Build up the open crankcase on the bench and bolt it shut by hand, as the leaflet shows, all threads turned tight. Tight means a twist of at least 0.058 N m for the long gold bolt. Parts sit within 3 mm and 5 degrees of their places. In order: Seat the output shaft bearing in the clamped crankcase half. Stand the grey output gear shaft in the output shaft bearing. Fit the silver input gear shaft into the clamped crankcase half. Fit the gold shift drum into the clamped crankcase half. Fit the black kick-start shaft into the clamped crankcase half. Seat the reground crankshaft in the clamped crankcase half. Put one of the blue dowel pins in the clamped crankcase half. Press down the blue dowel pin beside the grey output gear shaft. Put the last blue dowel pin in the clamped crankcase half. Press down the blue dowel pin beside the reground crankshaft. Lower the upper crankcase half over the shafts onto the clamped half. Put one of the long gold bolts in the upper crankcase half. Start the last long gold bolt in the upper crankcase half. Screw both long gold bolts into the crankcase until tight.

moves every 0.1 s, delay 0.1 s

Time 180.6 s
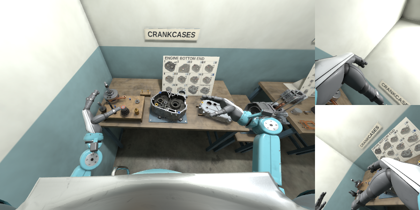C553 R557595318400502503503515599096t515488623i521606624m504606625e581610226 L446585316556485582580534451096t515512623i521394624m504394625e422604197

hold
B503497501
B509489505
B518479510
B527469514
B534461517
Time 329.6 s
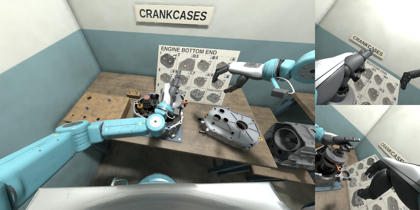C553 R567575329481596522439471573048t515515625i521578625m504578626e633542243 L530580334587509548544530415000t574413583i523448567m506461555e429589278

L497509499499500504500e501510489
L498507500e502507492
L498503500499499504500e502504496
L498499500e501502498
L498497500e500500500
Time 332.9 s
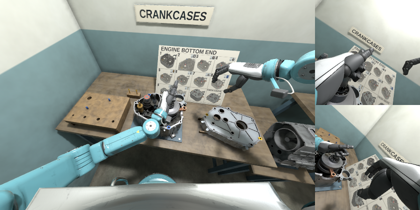C553 R567575329481596522439471573048t515515625i521578625m504578626e633542243 L530593333592507539535530411000t574412582i523449566m506462555e430602262

Le500501498
Le501501498
Le501502499
Le501502499
Le501501499
Le501501499
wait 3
R500502500 L499508497
R500506500e500509501 Le503512492
R500511500e500515502 L499507498e503516494
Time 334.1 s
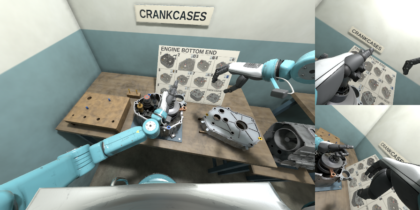C553 R567575329481596522439471573048t515515625i521578625m504578626e633542243 L530593333592507539535529411000t574413582i523449567m506462555e430602262

R500514500e500518502 L499507498500499502500e500517501
R500515501e501517502 Le498517505
R500518500e501519502 Le497519507
R500519500e501519501 Le497519508
R500520500e501519501 Le497519508
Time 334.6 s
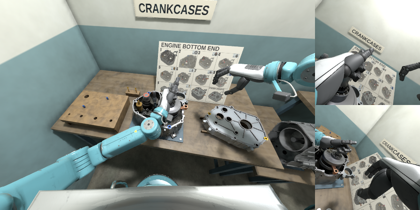C553 R567575327481596522438471573048t515515625i521578625m504578626e633543241 L530585330592508539535530411000t574413582i523449567m506462555e430603261

R500519500e501517501 Le498518508
R500517499e501515501 L499508499e498517508
R500514499e501512501 Le498515506
R500512499e501509501 Le498513504
R500508500e501506501 L499509498e498511500
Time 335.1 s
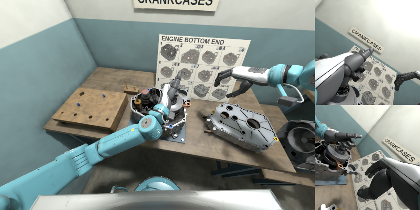C553 R567575322481596522439471573048t515515625i521578625m504578626e634541237 L530575326592508539535530411000t574413582i523449567m506462555e430601262

Re500504500 Le498507497
Le498504496
Le498503495
Le497503495
Le497502496
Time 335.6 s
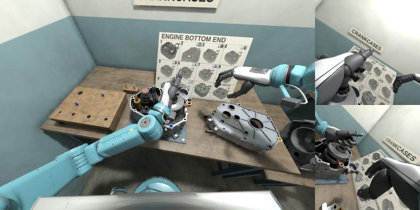C553 R567574321481596522438471573048t515515625i521578625m504578626e634541236 L530573324592508539535530411000t574413582i523449567m506462555e430601262

Le497502496
R500500499 L499514498499502501500e494503494
L500523496499507500500e490506488
L500524496499507501500e491508486
L499521497498504501500e496509485
L499517499e501510484
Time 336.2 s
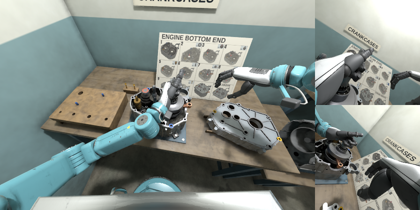C553 R567574321481596522438471573048t515515625i521578625m504578626e634541236 L530573323595509531526531409000t575412582i523448567m507462556e427600263

L500513501e503510485
R500500501 L500512500e504510486
L500512500e503509487
L500513500e502508487
L500515500e502508487
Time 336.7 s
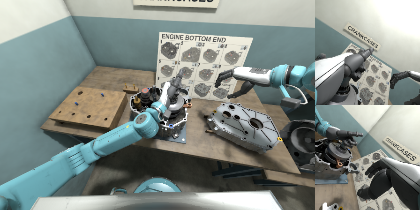C553 R567574321481596522438471573048t515515625i521578625m504578626e634541236 L530573323595509530526530408000t574412582i523448567m507462556e427600262

Le502508487
L500516499e501508488
Le501508487
Le502508487
Le502508487
Le502509487
Le502509487
L500516500e502508486
Le502508486
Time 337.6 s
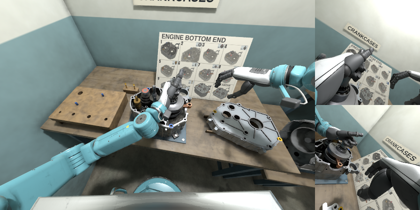C553 R567574321481596522438471573048t515515625i521578625m504578626e634541236 L530573323595509530526530408000t574412582i523448567m507462556e427600262

Le502509486
Le502509487
Le502509487
hold
hold
hold
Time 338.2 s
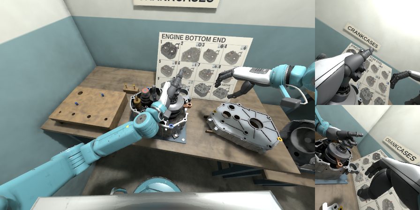C553 R567574321481596522438471573048t515515625i521578625m504578626e634541236 L530573323595510530526530408000t574412582i523448567m507462556e427600263

L500511499
L500506499
L499500499500499499500
L499495499
L499491499501499501500
L499489498
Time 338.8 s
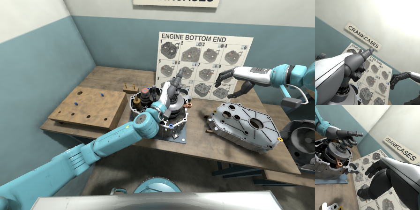C553 R567574321481596522439471573048t515515625i521578625m504578626e634540235 L530572323595508531527529408000t574412582i523449567m506462555e428601261

L499488498
hold
L500492498
hold
hold
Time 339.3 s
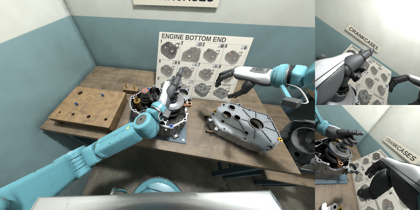C553 R567574321481596522438471573048t515515625i521578625m504578626e634540235 L530571322595505531528529409000t574413583i523449567m506461555e429602260

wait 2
L500494499500500506500
hold
L500495499
L500497499499500506500
L500498499e500500500
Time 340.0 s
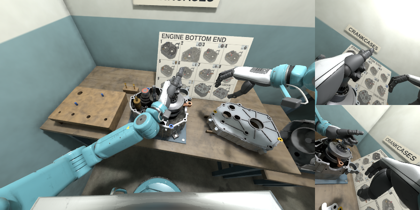C553 R567574321481596522439471573048t515515625i521578625m504578626e634540235 L530571323595505531528530409000t574413583i523449567m506461555e429602260

L500497498e500500500
L500497498500500506500e495496506
L500496498e492493511
L500497499e492494511
L500498499e492494511
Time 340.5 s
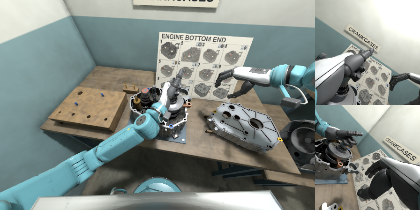C553 R567574321481596522438471573048t515515625i521578625m504578626e634541235 L530572323595506531528531409000t574413583i523449567m506461555e431604256

L500497499e492493512
L500496499e492493512
Le492493513
Le492492513
Le491492514
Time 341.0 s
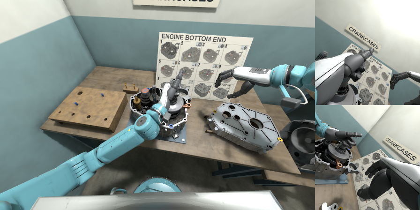C553 R567574321481596522439471573048t515515625i521578625m504578626e634541235 L530574323595506531528530409000t574413583i523449567m506461555e431605255

Le491492514
Le491493514
Le491493514
L500492498e491492515
L500491497e491492515
Le492492515
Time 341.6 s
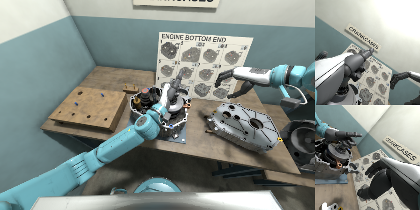C553 R567575321481596522439471573048t515515625i521578625m504578626e634541235 L530574323595506531528530409000t574413583i523449567m506461555e431605255

Le492492514
L500493499e492492514
Le492492513
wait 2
L500495498
L500496498
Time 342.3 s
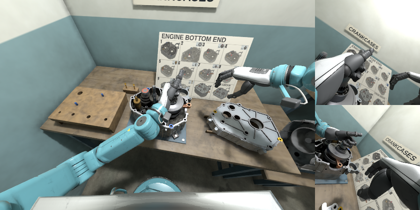C553 R567574321481596522438471573048t515515625i521578625m504578626e634541235 L530573322595506531528531409000t574413583i523449567m506461555e431604256

L500498499
L500498499
L500498499
L499496498
L499495498
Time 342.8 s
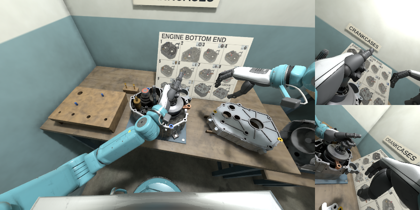C553 R567574321481596522439471573048t515515625i521578625m504578626e634541235 L530575322595506531528531409000t574413583i523449567m506461555e431605254

hold
L500495499
hold
hold
hold
L499495499499500505500
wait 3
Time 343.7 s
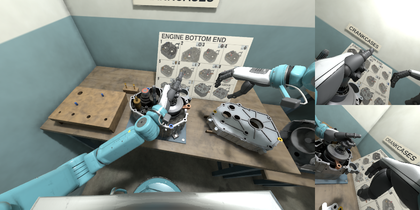C553 R567574321481596522439471573048t515515625i521578625m504578626e634541236 L530575322595506531528530409000t574413583i523449567m506461555e431605254

L500499499501500499500i500499495m499495494
Lt497500502i499507503m499498497
L500501499499500502500t502528520i498510527m499504518
Lt487559535i498491551m499485556
Lt454583536i501452553m501444569
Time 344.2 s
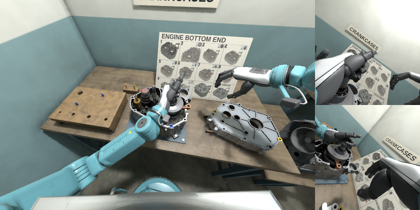C553 R567574321481596522438471573048t515515625i521578625m504578626e634541236 L530574323595502531529531410000t576427595i521459584m505466563e433606252

Lt446571521i502443531m501436550
Lt457543505i503457506m501445517
Lt477520497i502479496m501475501
Lt490509498i502484495m500487500
Lt495505499i501492498m500494500
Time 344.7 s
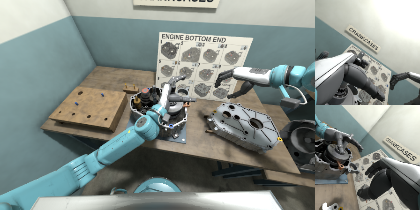C553 R567574321481596522438471573048t515515625i521578625m504578626e634541236 L530574323595504531529532410094t521508624i524399626m506399626e432606254

Li500499500
Lt499501500
L500504500
L496500499t499500500i500501500
L492497499
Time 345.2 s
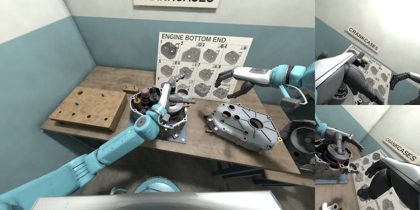C553 R567574321481596522438471573048t515515625i521578625m504578626e634541236 L529574323595504531529531409096t516513623i524393624m506393626e432605254

L489495499
L491495499
L495497500
Li500501501
hold
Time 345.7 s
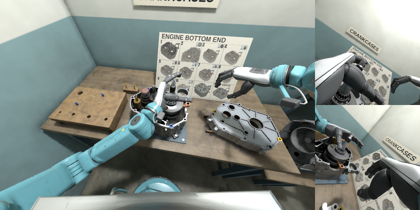C553 R567574321481596522438471573048t515515625i521578625m504578626e634541236 L526571322595505531528531409096t515512623i524394624m506393626e427604256

Li499500500
hold
Li500499500
L500501501
L499502501
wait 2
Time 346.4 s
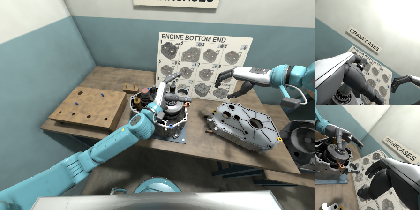C553 R567574321481596522438471573048t515515625i521578625m504578626e634541236 L525571323595505531528531409096t515512623i524394624m506393626e427604255

hold
R500498500 L501498500e503500497
R500492499e500496499 L501492500e515502482
R500483499e499492499 L500483499e525499469
R500476498e498490499 L500476498e528491468
